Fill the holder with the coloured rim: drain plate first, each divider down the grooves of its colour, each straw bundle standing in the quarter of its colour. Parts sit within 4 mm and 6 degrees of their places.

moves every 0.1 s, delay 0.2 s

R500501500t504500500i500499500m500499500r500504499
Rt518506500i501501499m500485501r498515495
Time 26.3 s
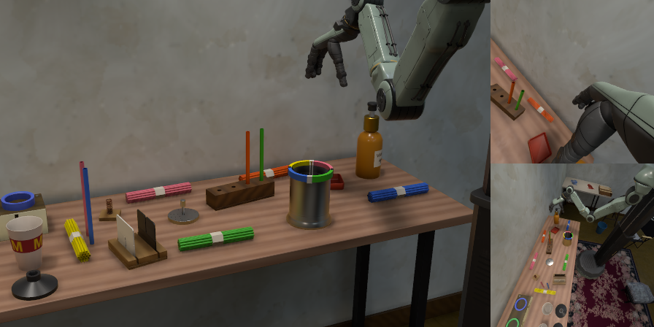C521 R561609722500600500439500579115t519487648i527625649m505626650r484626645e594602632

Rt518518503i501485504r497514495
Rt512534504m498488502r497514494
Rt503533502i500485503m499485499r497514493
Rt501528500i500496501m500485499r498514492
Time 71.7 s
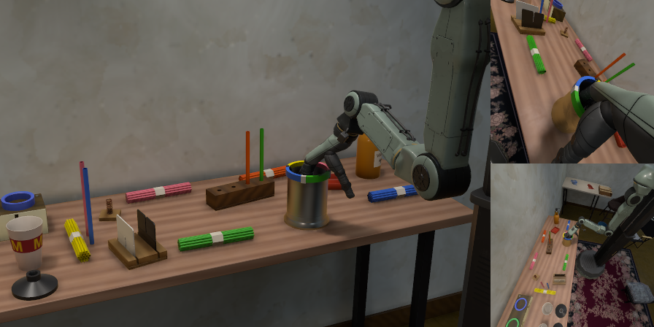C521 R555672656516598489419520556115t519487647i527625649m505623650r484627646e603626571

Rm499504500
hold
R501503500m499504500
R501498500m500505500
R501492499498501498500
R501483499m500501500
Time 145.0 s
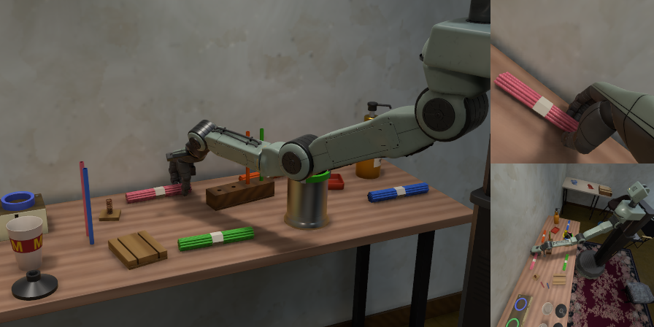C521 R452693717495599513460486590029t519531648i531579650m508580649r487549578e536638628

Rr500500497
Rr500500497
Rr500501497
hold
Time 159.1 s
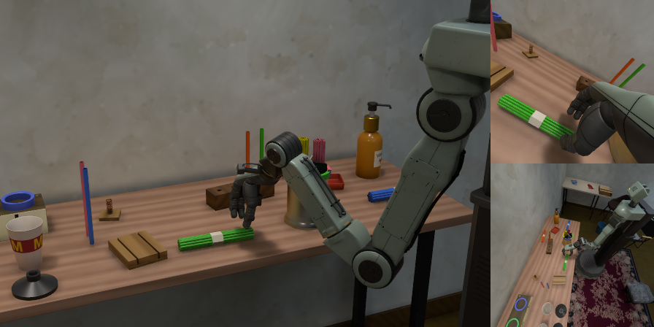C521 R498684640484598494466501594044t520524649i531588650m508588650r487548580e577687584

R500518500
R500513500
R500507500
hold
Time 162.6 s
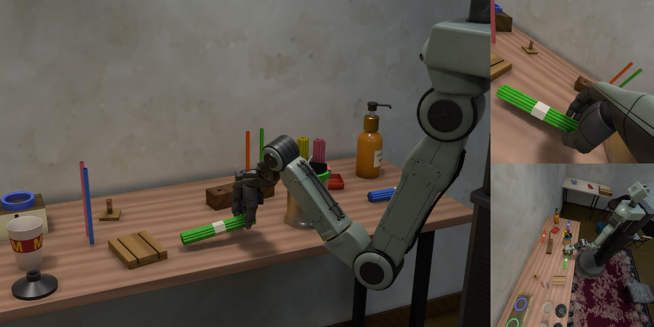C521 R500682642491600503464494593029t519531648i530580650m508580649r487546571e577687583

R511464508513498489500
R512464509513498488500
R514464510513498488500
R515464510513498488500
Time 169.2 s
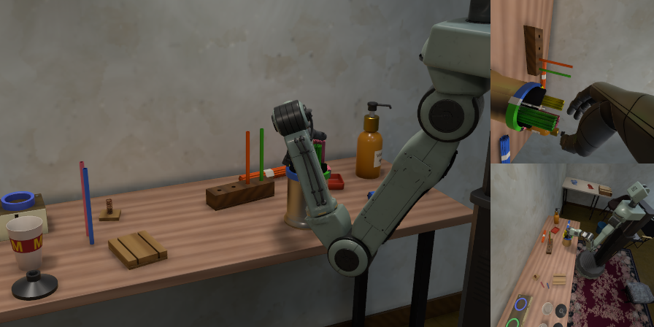C521 R548631664568549554441492581044t519525648i531587650m508588650r487549580e561679592

R537511529494504511500
R538515528495503510500
R538518527495503509500
R538521527495503509500
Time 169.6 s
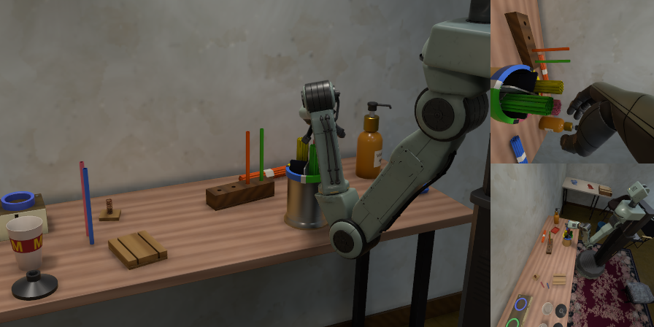C521 R564635677560566545448490585044t519525648i531587650m508588650r487549580e569678605

R538522526495502508500
R539522525495502508500
R540523526494503508500
R541524525494503508500
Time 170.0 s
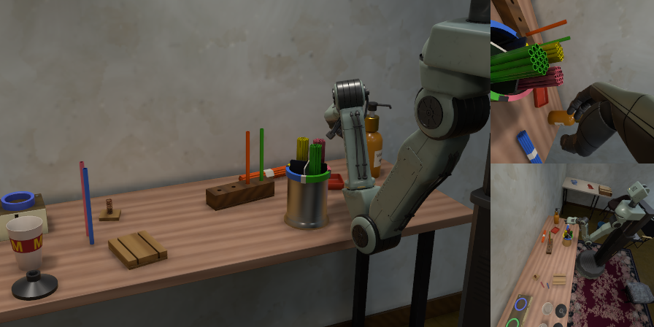C521 R581645688553577536453491588044t519525648i531587650m508588650r487549580e584680611

R541524524494502509500
R542524524493502510500
R543524523492502511500
R543525521492502511500
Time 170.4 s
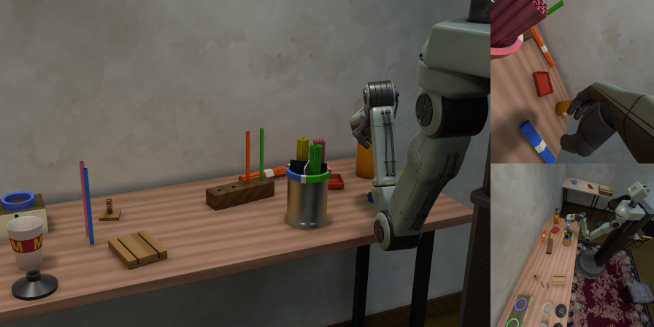C521 R600656699542587525457494590044t519525648i531587650m508588650r487549580e598680615

R543526521493502512500
R543527521493502513500
R542528520493502513500
R540529519493502514500
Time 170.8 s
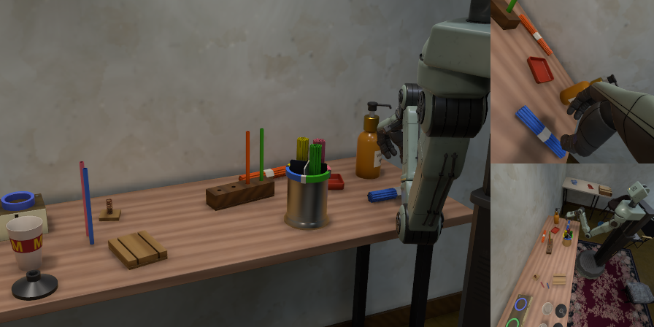C521 R616666706528595514461498592044t519525648i531587650m508588650r487549580e608679618

R536530518493502514500
R527526514495502512500
R515519508497501508500
R506511504499500504500
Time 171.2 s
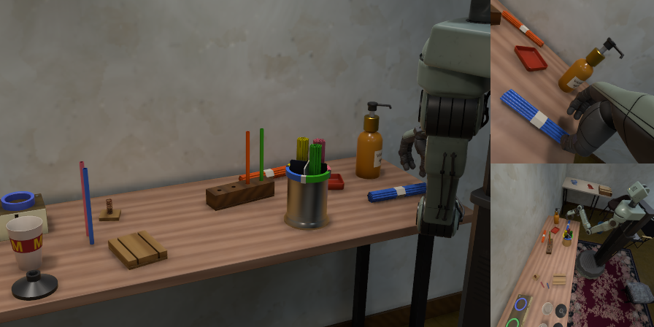C521 R633680714504600502464500593044t519525648i531587650m508588650r487549580e623674621

R501505501500500502500
hold
hold
hold
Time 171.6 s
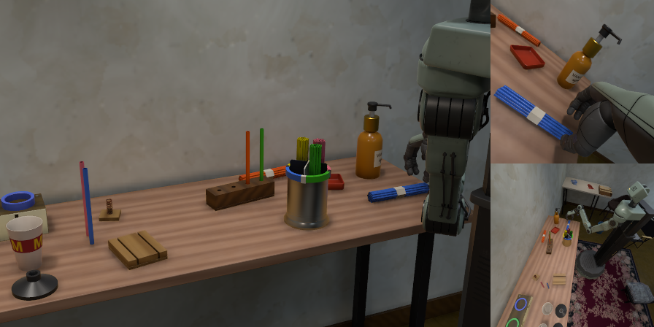C521 R635683715500600501464499593044t519525648i531587650m508588650r487549580e624674621

R499508500499500499500
R499516500
R500520500
R500521500
R500518500
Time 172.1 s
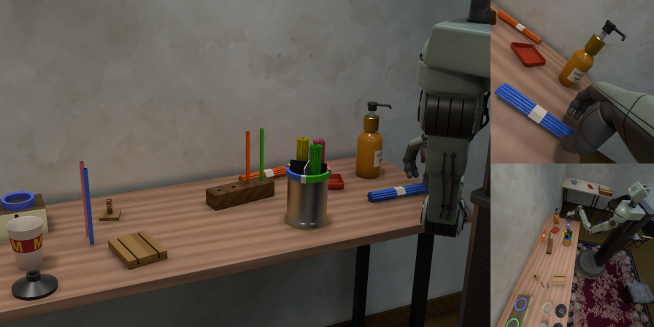C521 R635686715500600499464501593044t519525648i531587650m508588650r487549580e624675621

R500513500
R500507500
hold
hold
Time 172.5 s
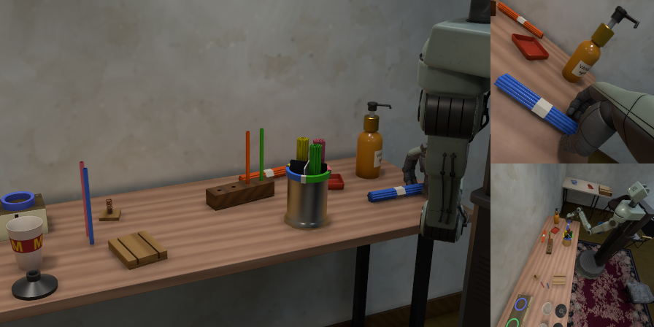C521 R635693715500600500464501593044t519525648i531587650m508588650r487549580e623677618

hold
Rt500501500i500499500m500498500
Rt500505500i500496500m500495500
Ri500496500m500495500
Ri500496500m500495500
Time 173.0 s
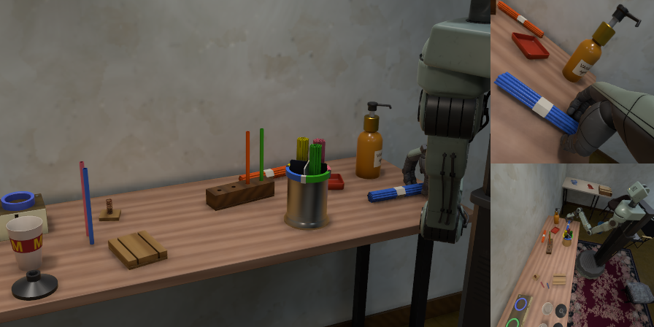C521 R635694715500600500464501593042t519525648i531587650m508587650r487549580e623677617

Rt500503500i500496500m500495500
Rt500503500i500496500m500495500
Rt500499500i500496500m500500499
Rt501500500i499500500m500499499
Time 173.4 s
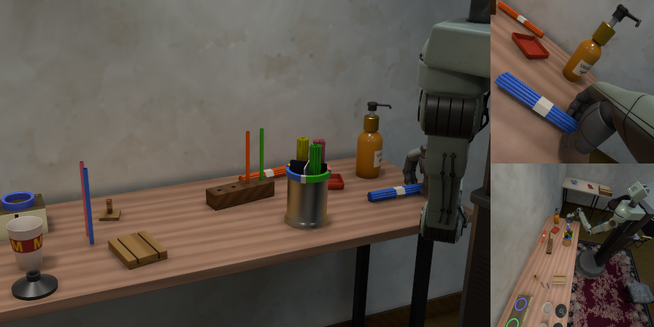C521 R635694715500600500464500593033t519529649i531581650m508581650r487549580e623677617

Rt501507499i499498500m500496499r500500499
Rt501514498i499496499m500493499r500500496
Rt501516496i500493498m500493498
Rm499493497r500500496
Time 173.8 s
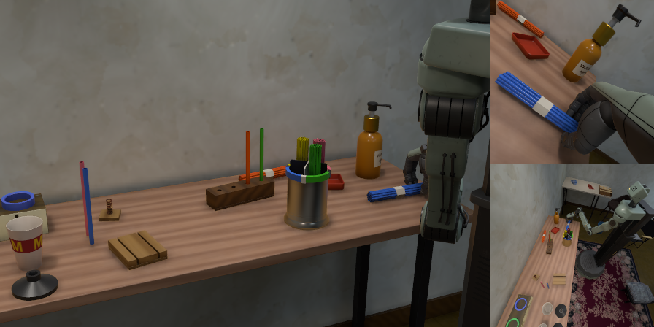C521 R635694715500600500464501593031t520530649i530580650m508580650r487549579e623677617

Rt501516496i499492498m499491497r500500497
Rr500500497
Rr500500497
Rr500497499
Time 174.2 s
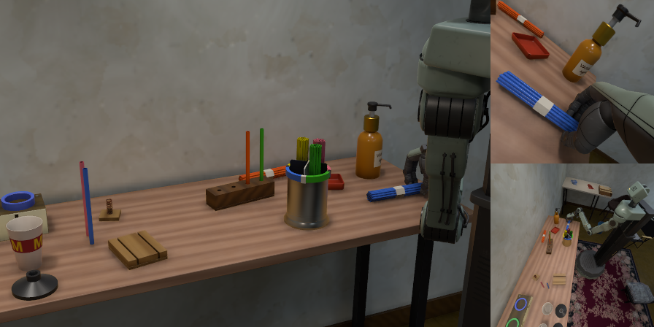C521 R635694715500600500464501593029t520531648i530579650m508579649r487549574e623677617

Rr500497499
Rr500497499
hold
hold
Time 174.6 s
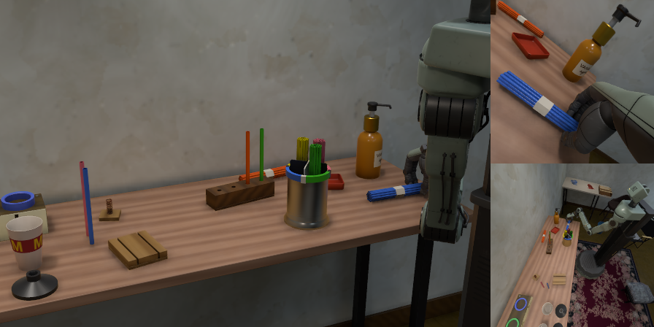C521 R635694715500600500464501593029t520531648i530579650m508579649r487546572e623677617

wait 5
R499492500500500499500
R497482499501500498500
R490470496504501494500
R481461493507501490500
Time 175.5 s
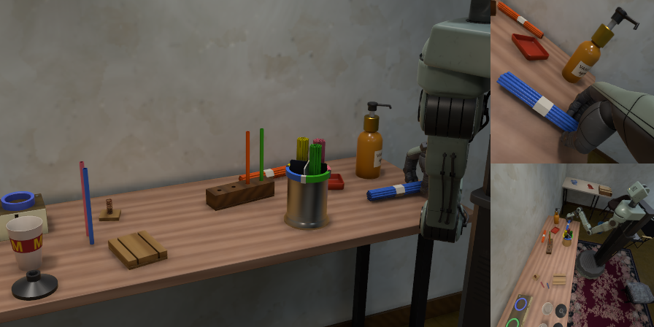C521 R634690715502600500464500593029t520531648i530579650m508578649r487545571e622676618

R473457490508501488500
R469457489508501487500
R468458489508501487500
R468459488508501488500
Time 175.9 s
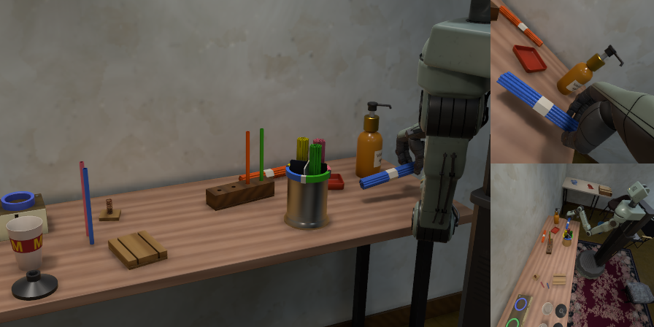C521 R626673712517598511466496594029t520531648i530579650m508578649r487545571e617677618

R467459488508502488500
R466459488508502488500
R466459488508501488500
R467459489507501488500
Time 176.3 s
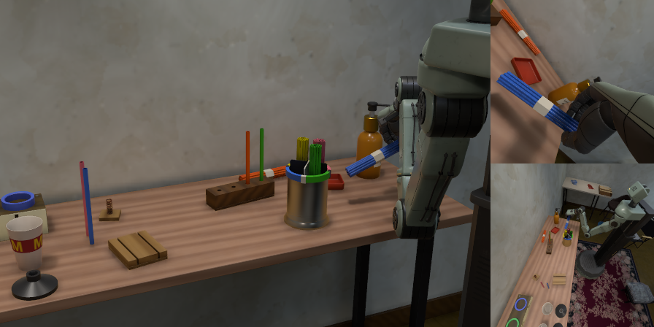C521 R611651707538589524467489594029t520531648i530579650m508578649r487545571e603676622

R468459489507502489500
R468458488507502489500
R468459487507502489500
R468460487507502489500
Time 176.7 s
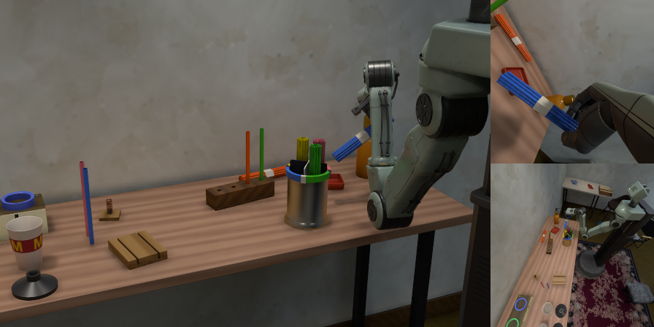C521 R599634703552579532467485593029t520531648i530579650m508578649r487545571e592672627

R467461485505501489500
R467462483504501489500
R466464480503501490500
R465467477501500490500
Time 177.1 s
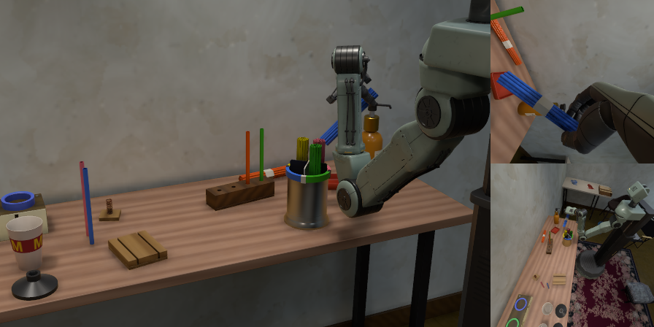C521 R584615697565566537466482592029t520531648i530579650m508578649r487545571e573665630

R464470475499499490500
R463473473498498490500
R461478471498498489500
R460484470499498488500
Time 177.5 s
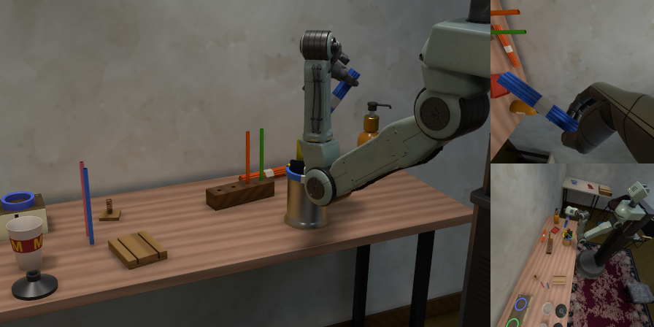C521 R569600686574556539462487592029t520531648i530579650m508578649r487545571e552655627

R458493470500498486500
R458503471501498484500
R462514476503498483500
R467523481505499482500
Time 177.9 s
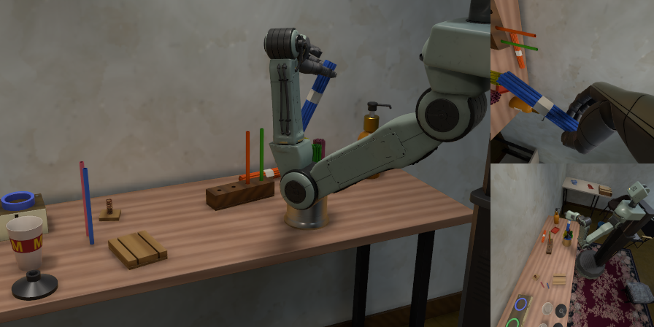C521 R551593673582540541457496590029t520531648i530579650m508578649r487545571e536651614

R474528487506499483500
R481529491507499485500
R489524495506499488500
R495517498503499492500
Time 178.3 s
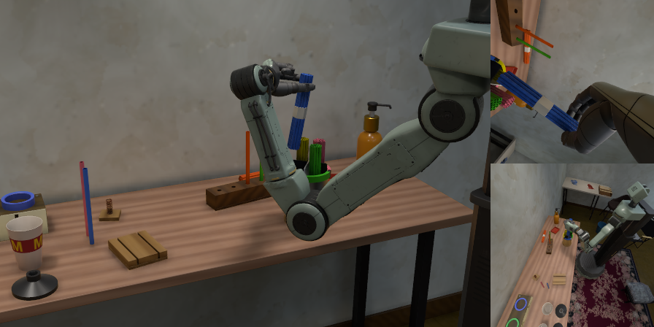C521 R537602665589514544455500589029t520531648i530579650m508578649r487545571e538662597

R499510500501500496500
hold
hold
R500501500
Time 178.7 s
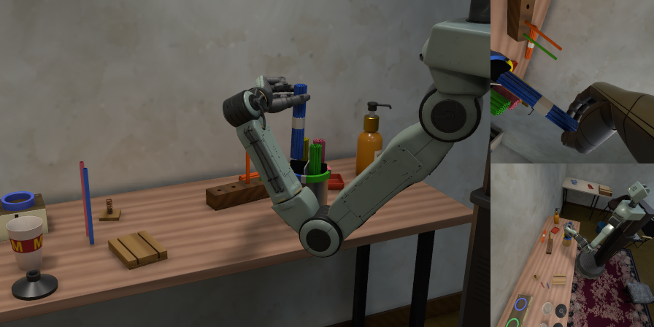C521 R535607665589502545455501589029t520531648i530579650m508578649r487545571e545670592

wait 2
R501508499500500499500
R501516499501500498500
R501526499501500498500
R501534500
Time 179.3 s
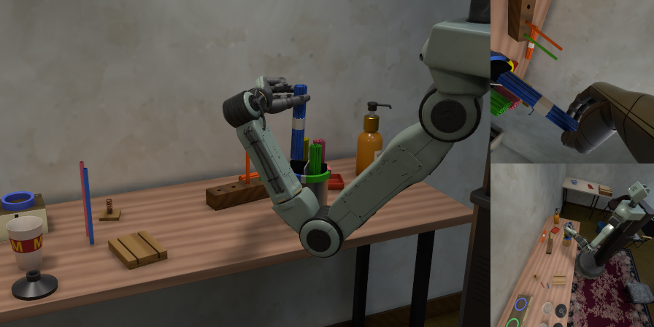C521 R535608664589502545455501589029t520531648i530579650m508578649r487545571e546671591

R500538500
R500539500
R500539500
R500539500
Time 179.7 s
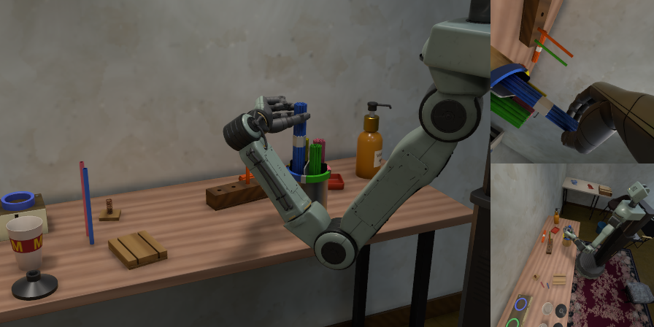C521 R535622664589500545455501589029t520531648i530579650m508578649r487545571e555677588

R500537500
R500533500
R500525500
R500517500
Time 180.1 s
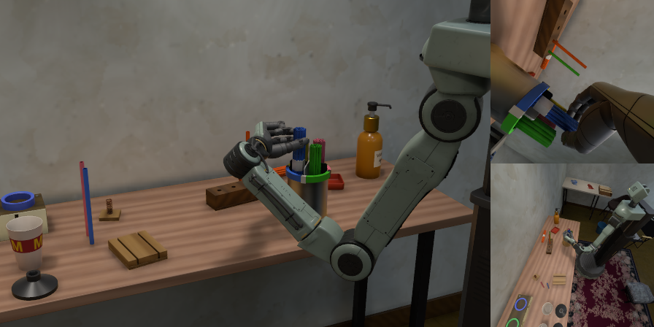C521 R535640664589500545455501589029t520531648i530579650m508578649r487545571e565683584

R500512500
R500510500
R500506500
hold
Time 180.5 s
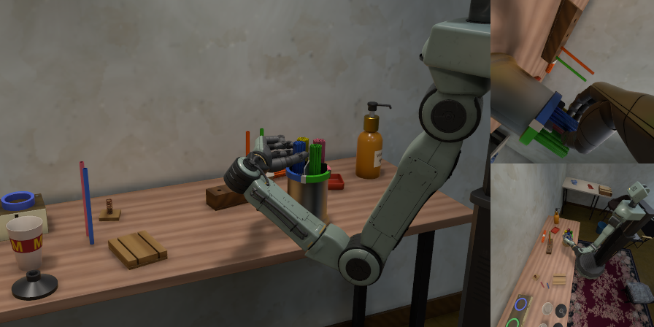C521 R535647664589500545455501589029t520531648i530579650m508578649r487545571e567684583

hold
Rt498491500i500503500m500503500
hold
Rt498490500
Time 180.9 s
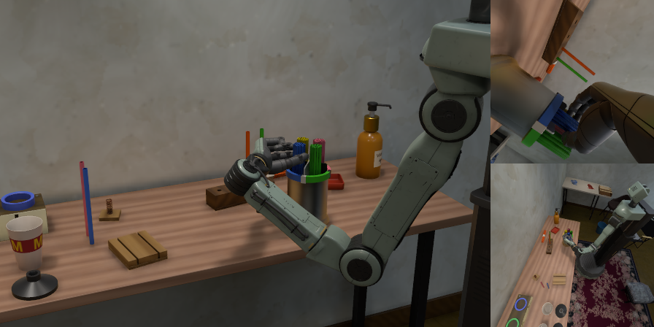C521 R535648664589500545455501589029t519531648i530579650m508578649r487545571e568684583

Ri499504500m500504500
Rt500501500i498504500m499504500
Rm498503500
Rt501503500
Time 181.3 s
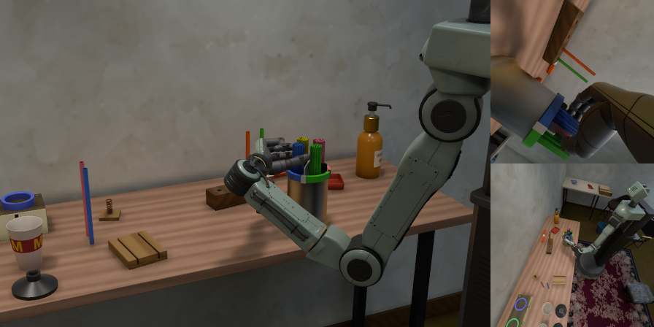C521 R535648664589500545455501589043t517521648i529583650m508583649r487545571e568684582

Rt500502500i499500500
Rt500501500
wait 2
R496497498
R492492496
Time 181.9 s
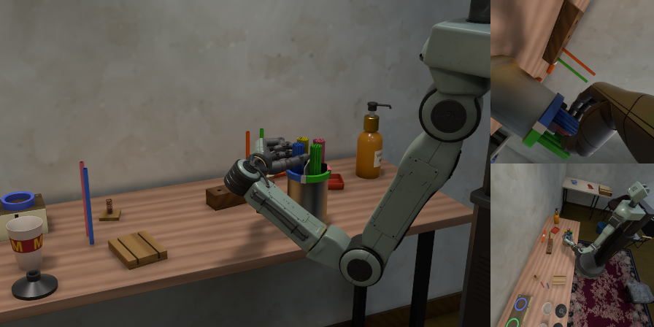C521 R535648664589500545455501589041t517524648i527585650m506585649r487545571e568684583

R487485493
R483479491
R480474489
R478470488
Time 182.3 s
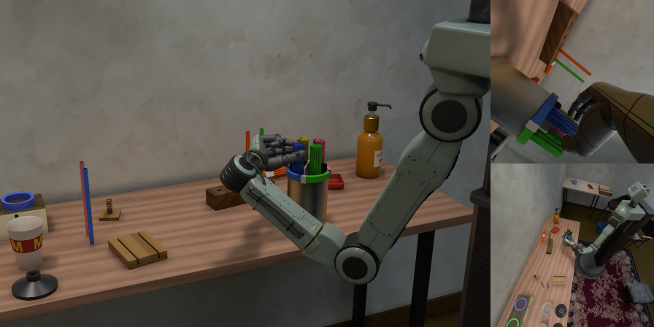C521 R532644662589500545455501589041t517524648i527585650m506585649r487545571e564682583

R479469489
R481472490m499500500
R485480493
R491487495
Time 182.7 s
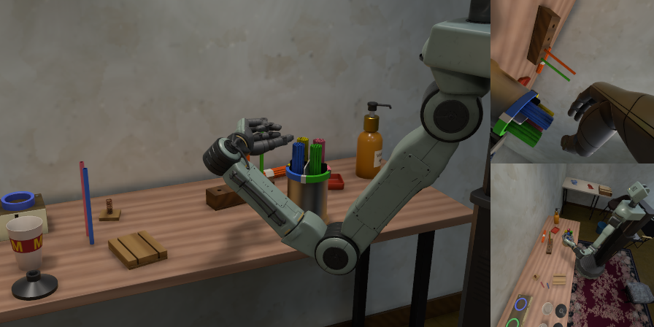C521 R522631658589500545455501589041t517524648i527585650m506585649r487545571e552676584

R496494498
hold
R500501500
hold
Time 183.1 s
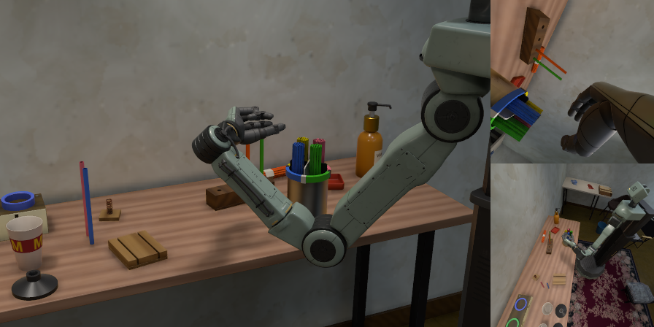C521 R518624655589500545455501589041t517524648i527585650m505585649r487545571e546672584

hold
hold
hold
hold
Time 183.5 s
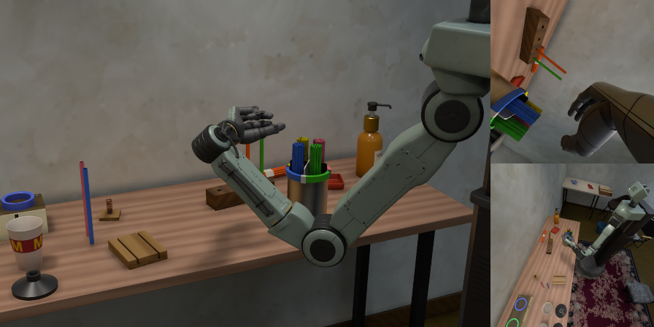C521 R518624655589500545455501589041t517524648i527585650m505585649r487545571e546672584

hold
hold
hold
hold
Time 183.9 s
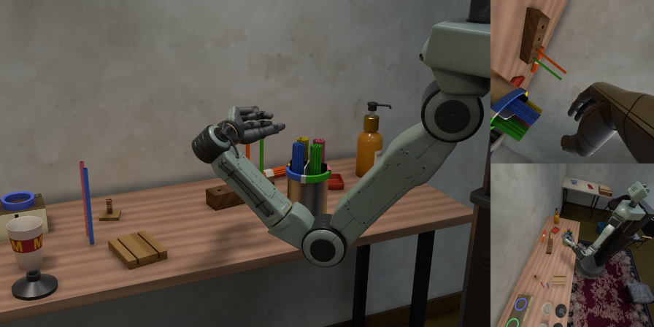C521 R518624655589500545455501589041t517524648i527585650m505585649r487545571e546672584

done
